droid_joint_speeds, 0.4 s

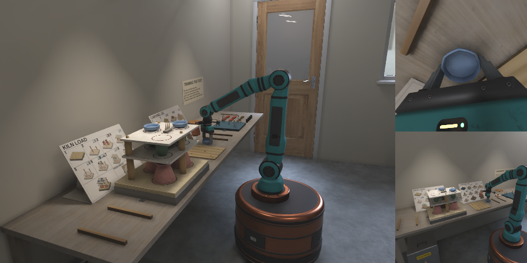R joints 25 -8 127 0 60 -56, 482 -198 18, 0 0 -100, -51 86 0, 80. Base. Camera 533 1759 648, 1 -96 -27, -100 0 -3

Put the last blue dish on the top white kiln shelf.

[-0.02, -0.04, -0.07, 0.00, 0.11, 0.02, 0.36, 0.000, 0.000, 0.000]
